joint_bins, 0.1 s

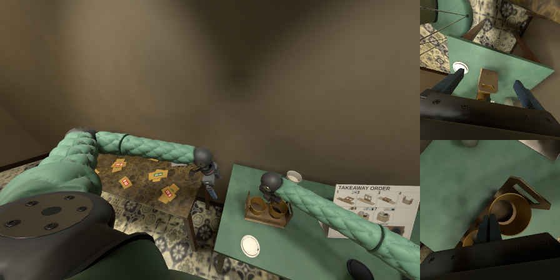R joints 53 33 -83 111 -140 97 99, 650 -72 129, 22 -23 -95, -41 -90 12, 3. L joints 55 65 -81 134 65 -64 -7, 523 206 234, 9 -32 -94, 96 27 0, 110. Torso joints 925. Base. Camera 140 43 876, 69 36 -63, 47 -89 0

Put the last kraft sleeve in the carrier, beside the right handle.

128 128 128 128 128 128 128 0 128 128 128 128 128 128 128 254 128 128 128 128
